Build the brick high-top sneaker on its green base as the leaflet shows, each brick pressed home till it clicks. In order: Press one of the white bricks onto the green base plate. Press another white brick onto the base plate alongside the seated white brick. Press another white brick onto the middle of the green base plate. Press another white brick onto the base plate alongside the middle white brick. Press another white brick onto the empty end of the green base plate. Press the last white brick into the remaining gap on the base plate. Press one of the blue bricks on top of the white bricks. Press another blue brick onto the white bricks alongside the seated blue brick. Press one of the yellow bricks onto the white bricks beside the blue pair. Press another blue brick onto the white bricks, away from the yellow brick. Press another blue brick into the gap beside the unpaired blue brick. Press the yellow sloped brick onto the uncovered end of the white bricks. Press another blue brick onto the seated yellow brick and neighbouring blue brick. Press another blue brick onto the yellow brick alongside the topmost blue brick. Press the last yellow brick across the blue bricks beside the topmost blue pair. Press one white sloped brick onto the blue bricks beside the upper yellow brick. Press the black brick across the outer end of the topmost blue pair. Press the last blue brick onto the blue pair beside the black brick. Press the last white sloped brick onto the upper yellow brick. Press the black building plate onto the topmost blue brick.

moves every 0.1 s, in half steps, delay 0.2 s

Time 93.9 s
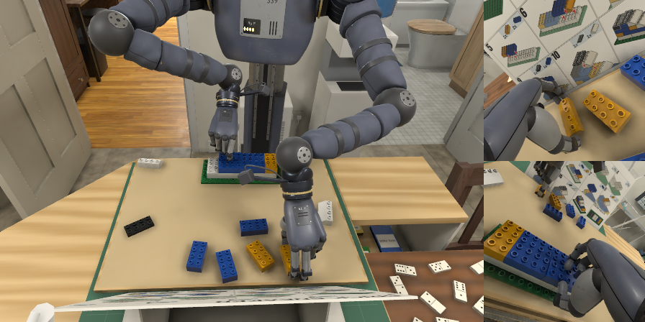C540 R494640422499599486492486401011t517529606i518565608m506545563r490543556l478542551e429559429 L528646346500600500481500598063t515492624i524415625m507413625r490460566l479461560e592595415

R498486508i499506500m500499503r500499502l500499501 Lm500501500
R495488515500496500500m500499506r500499504l501497503 Lt501483500i499507500m500505500r500500499l500500499
R490496522497484499500i499501500l500499504e501470497 Lt502468496i498515499m499512498r500500497l500500497
R489512523497482499500m500500506r500499506l501499503e533450484 Lt503457490i498521497m499519496
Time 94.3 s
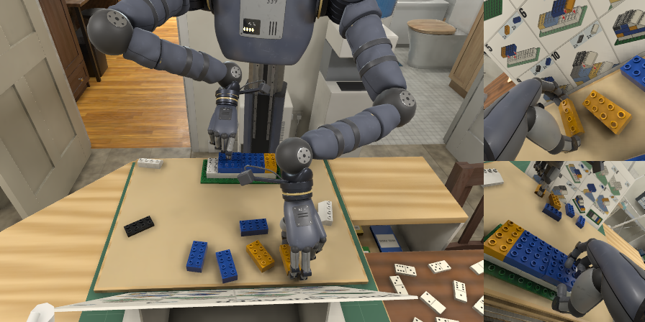C540 R493638423499599487492487401018t517524606i518570608m506545564r490542557l478542551e429558429 L528646346500600500481500598062t515493624i524416625m507416625r490460566l479461560e592594415

R494530513498490501500m500499505l501499505e574446471 Lt503459490i498522497m499520495r500500497l501500497
R499540506m500499504r500499505e591464472 Lt503459489i498523496m500521495r500500497l501499497
R501544502m500500503r500500502l500500504e571490482 Lr500500497
R501542502r500500502e537512491 Lr500500497l500500498
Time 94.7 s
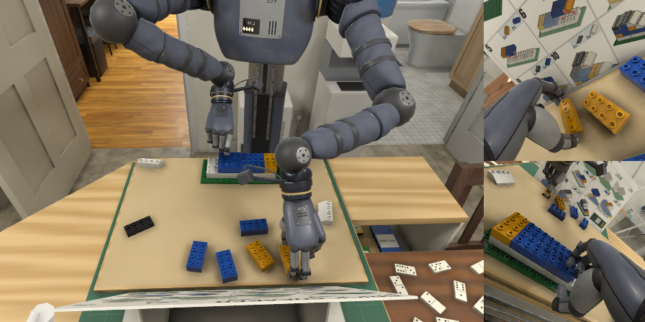C540 R491640427500599484501484401019t517523606i517571607m506544572r490541563l479539556e436549426 L528646346500600500481500598057t515489625i524417625m506416625r490460563l479461557e592594415

R502540503 Lr500500497l500500498
R500522504i499499507e491512501
R500490504i499498508e463498509
R501476502i499497508e455490511 Lr499499499l500499499
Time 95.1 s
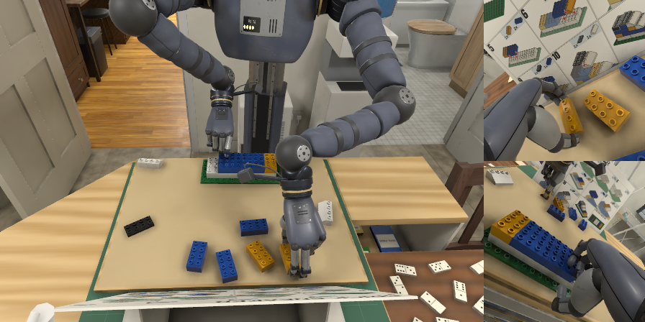C540 R491642426501598480500480402020t517523606i517572602m506544574r490541566l479539560e445546424 L528645346500600500481500598057t514489625i523417625m507416625r491460559l479461554e592594415

R499482498i500497504e472490508
Ri500499499 L500500500499500498500
Ri500501497 Li499522497r500499499l500499499
hold
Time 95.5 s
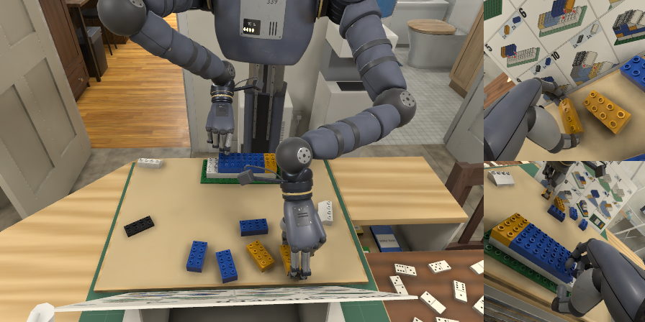C540 R491639427500599485501485401019t517523606i516570611m506544574r490541566l479539560e438546425 L528646346500600500481500598057t514490624i523418625m506417625r490460558l479460552e592595415

hold
R486496492503500501500i500499499e471498511 L499484503500504500500r500498499
R471490483e434494522 L495470508500510500500
R447482472504500500500e403486544 L486462518500524500500
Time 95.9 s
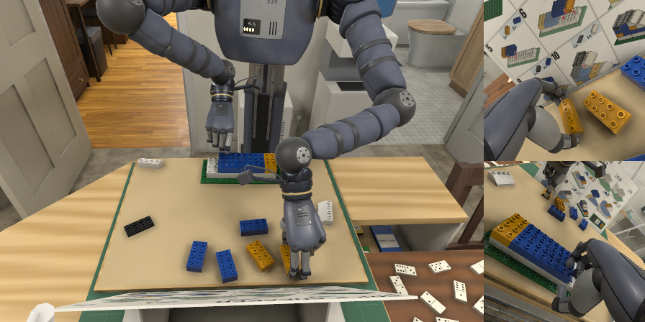C540 R491638427500599485501485401019t517523606i517571608m506544574r490541566l479539560e438545426 L528646346500600500481500598057t514490624i524418625m507417625r490459557l478459551e592594415

R426478461506500499500e380470565 L477466531500540500500
R409472448509500499500e359470595 L470472540499554503500
R398470441510500501500e359488618 L467478546499560503500
R392468440509500499500e374500630 L467482549501564502500
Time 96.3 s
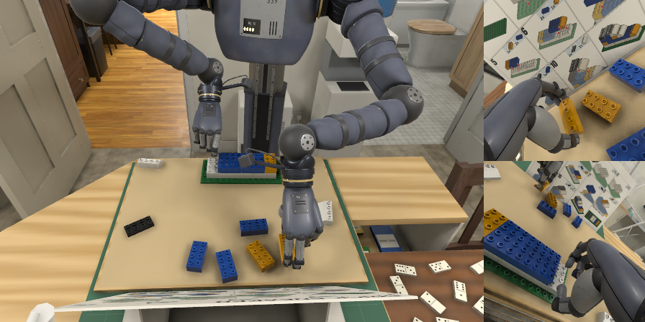C540 R481635421500599489501489401018t517523606i517570607m506544574r490541566l479539560e419541434 L526639349501600500498500600057t514490624i524418625m507417625r490457556l478459551e596592414

R392470440509500499500e402510622 L466484547502564503500
R401476443509500499500e433516598 L466486547502564503500
R416484451507500500500e455526575 L466488547502566503500
R442500468506500501500e475528544 L467490546502566503500
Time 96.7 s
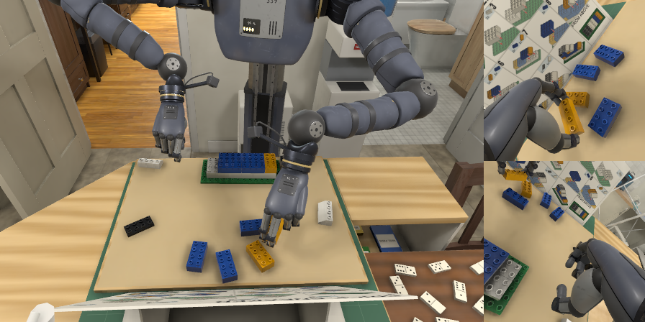C540 R459629409500600496501496400018t517523606i517570607m506544574r490541566l479539560e393540460 L518635359499600500543500590057t514490624i524418625m507417625r490457556l478459551e603588415

R465510482e489526521 L467490546502564503500t505459489
R485510491e495514508 L467490546502564503500
Re496506505 L466492547502566503500
L464492548503566501500
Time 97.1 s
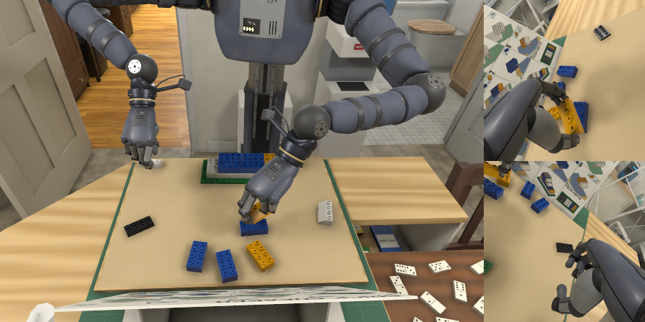C540 R445628402500600500501500400018t517523606i517570607m506544574r490541566l479539560e387545471 L511633370498600502580500560057t514490624i524418625m507417625r490457556l478459551e605585415

L464492548503564501500
L465492545503564501500
L466494547503566501500
L466494547503566501500
